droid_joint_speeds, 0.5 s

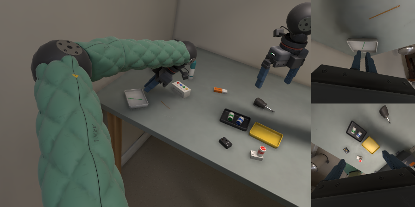R joints 108 68 -93 119 102 -98 52, 641 -370 236, 0 0 -100, 0 -100 0, 110. L joints 99 7 -110 74 78 -99 -45, 906 -34 71, 20 55 -81, -94 34 0, 14. Torso joints 515. Camera 151 256 659, 71 -31 -64, -33 -94 10

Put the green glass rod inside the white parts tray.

[0.00, 0.00, 0.00, 0.00, 0.00, 0.00, 0.00, 0.00, 0.05, -0.08, 0.08, -0.02, 0.05, -0.10, 0.02, 0.87, 0.000]
